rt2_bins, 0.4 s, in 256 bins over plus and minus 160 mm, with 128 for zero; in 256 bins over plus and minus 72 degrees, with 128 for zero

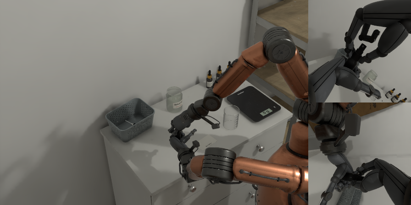R 525 -101 1058, 31 -36 -88, 75 66 0, 13, tips 12 25 104, 20 50 106, 6 50 105, -8 36 47. L 512 -153 1018, -17 -99 -1, -99 17 0, 27, tips 21 11 103, 17 -28 71, 5 -30 77, -8 -29 73. Camera 318 1041 2218, 19 -73 -66, -98 -21 -5

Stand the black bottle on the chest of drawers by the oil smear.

0 128 128 130 128 128 128 255 128 128 128 128 128 128 128 128 128 128 128 128 128 128 128 128 128 128 168 128 128 128 128 128 134 128 128 134 128 128 133
